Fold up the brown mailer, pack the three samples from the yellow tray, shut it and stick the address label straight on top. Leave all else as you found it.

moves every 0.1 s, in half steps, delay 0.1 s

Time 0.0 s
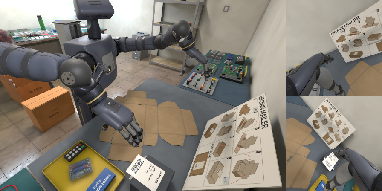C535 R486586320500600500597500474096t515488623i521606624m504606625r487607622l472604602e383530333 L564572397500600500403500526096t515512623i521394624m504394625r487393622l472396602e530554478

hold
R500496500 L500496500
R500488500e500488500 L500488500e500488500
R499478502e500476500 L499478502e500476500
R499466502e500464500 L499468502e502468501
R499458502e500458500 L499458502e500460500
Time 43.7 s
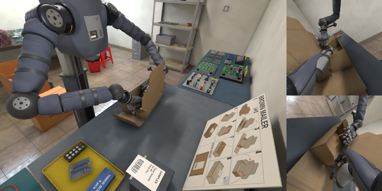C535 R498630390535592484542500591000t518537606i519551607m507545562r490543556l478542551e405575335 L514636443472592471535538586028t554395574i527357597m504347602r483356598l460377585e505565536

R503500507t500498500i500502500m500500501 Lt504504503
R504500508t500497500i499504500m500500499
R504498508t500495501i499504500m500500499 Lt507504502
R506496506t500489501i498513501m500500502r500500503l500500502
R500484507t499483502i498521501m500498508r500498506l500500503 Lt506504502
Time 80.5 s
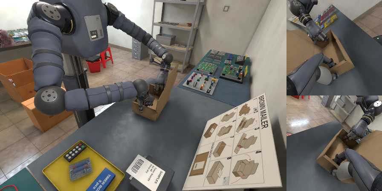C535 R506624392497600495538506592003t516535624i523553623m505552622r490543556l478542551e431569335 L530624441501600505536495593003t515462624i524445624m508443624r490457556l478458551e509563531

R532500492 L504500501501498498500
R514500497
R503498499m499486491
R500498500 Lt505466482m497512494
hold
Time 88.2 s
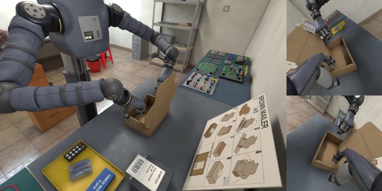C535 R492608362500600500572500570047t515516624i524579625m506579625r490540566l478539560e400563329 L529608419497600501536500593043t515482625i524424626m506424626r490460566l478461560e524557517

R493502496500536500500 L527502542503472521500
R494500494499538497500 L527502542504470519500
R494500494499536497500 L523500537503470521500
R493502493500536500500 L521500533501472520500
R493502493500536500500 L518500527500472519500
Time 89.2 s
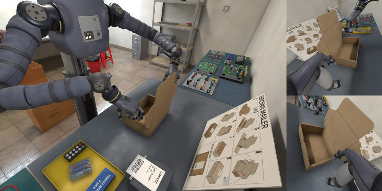C535 R489608359502600500600498509060t515509624i524585625m506585625r490540566l478539560e388566331 L538607434463592488481505598049t515485625i524421626m506421625r490460566l478461560e518554534

R492502490500536500500 L503500507491470518500
R492502487500536500500 L501500506491470518500e488490526
R491502485500538500500 L502500504492470516500
R490504482500536500500 L502500504492470516500
R487506472501536498500 L501500503492470516500
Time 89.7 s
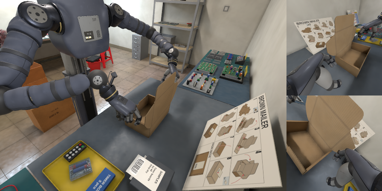C535 R487609355502600499596497474060t515509624i524585625m506585625r490540566l478539560e387571334 L539607435454583469453507588049t515485625i524421626m506421625r490460566l478461560e514552540

R482508462499536497500 L502500501490470515500
R476512441498528499500 L503500499489470517500
R470518418499516502500 L505500496491470518500
R467520404 L512500493492470516500
R465520400 L518500488490470515500
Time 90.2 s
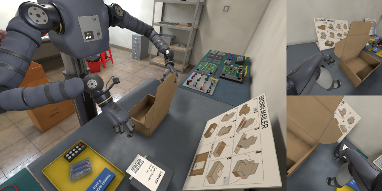C535 R482612341503600498586496448060t515509624i524585625m506585625r490540566l478539560e381571335 L540606434454572448429504570049t515485625i524421626m506421625r490460566l478461560e511551545

R465520400e457452481 L538500475492474512500
R467520401e466454482 L566500458496484509500
R468520400 L573500455
R468522400500498500500 L559502462499498502500
R471516414 L534500477
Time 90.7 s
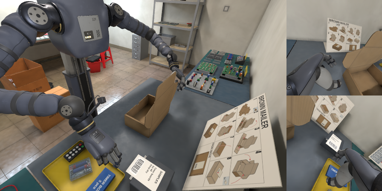C535 R472617314502600498586497448061t515509624i524585625m506585625r490540566l478539560e370559330 L552606426457564436417500555049t515485625i524421626m506421625r490460566l478461560e515556537

R477510437
R485506464
R494502487 L501500503
hold
hold
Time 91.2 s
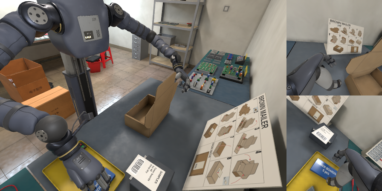C535 R467620299503600498586497449061t515509624i524585625m506585625r490540566l478539560e368555329 L557606423458564436416500555049t515485625i524421626m506421625r490460566l478461560e516558533

hold
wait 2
L500498500
hold
hold
R499502502 L499500502
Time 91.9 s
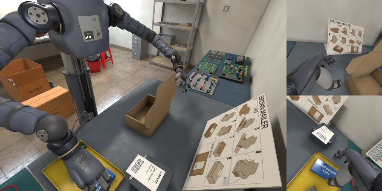C535 R467620299503600498586497449061t515509624i524585625m506585625r490540566l478539560e368555329 L557606423458564436416500555049t515485625i524421626m506421625r490460566l478461560e516558533

R497514501
R497530501
R497540501
R497544501
R498540499
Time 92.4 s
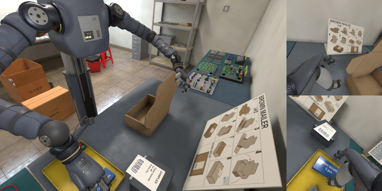C535 R467627299503600498586497449061t515509624i524585625m506585625r490540566l478539560e369558330 L557606423458564436416500555049t515485625i524421626m506421625r490460566l478461560e516558534

R500534500
R499520502
hold
R500502500
hold
Rt500505500i500496500m500496500
Rt500512500i500488500m500488500
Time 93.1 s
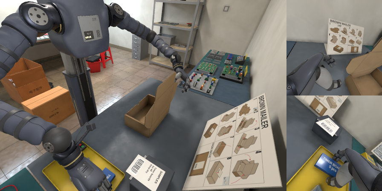C535 R467633299502600498586497449061t515509624i524585625m506585625r490540566l478539560e370561331 L557606423458564436416500555049t515485625i524421626m506421625r490460566l478461560e516558534

Rt501506500i500498500m500498500
Rt501511499i500497499m500497499r500501498l501501498
Rt501514498i499496499m500496498r500500497
Rm500494499l501501497
Rt501512499i500494500r500500497
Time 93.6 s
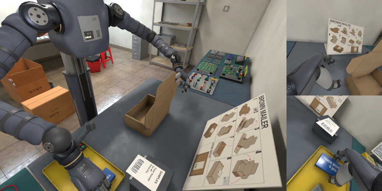C535 R467633299502600498586497449047t515517624i524578625m506578625r490540564l479540558e370561331 L557606423458564436416500555049t515485625i524421626m506421625r490460566l478461560e516558534

Rt501512499i500493500m500494500r500500497l500500498
Rm500494499r500500497l500500498
Rt501513498r500500497l500500498
R500500500
R500484500r500501497l500501498
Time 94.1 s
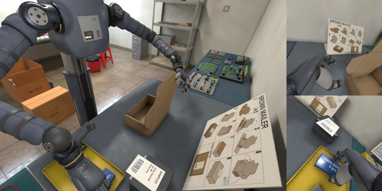C535 R467633299502600498586497449045t515517624i524577625m507577625r491540560l479540555e370561331 L557606423458564436416500555049t515485625i524421626m506421625r490460566l478461560e516558534

R500464500
R501444498
R500438500r499501499l500501498
R500458500
R500484500
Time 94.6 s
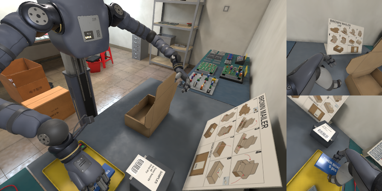C535 R467623299503600498586497449045t515518624i524577625m507578625r490541557l478541552e368556329 L557606423458564436416500555049t515485625i524421626m506421625r490460566l478461560e516558534

Rr500502499
R500500500
R502500504
R507496522
R516490544
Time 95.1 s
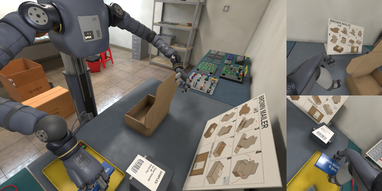C535 R467621299503600498586497449045t515518624i524577625m507578625r490543556l478542551e368556329 L557606423458564436416500555049t515485625i524421626m506421625r490460566l478461560e516558534

R525484571500502500500
R532480593
R535478600
R535478600500502500500e529532510
R535480600
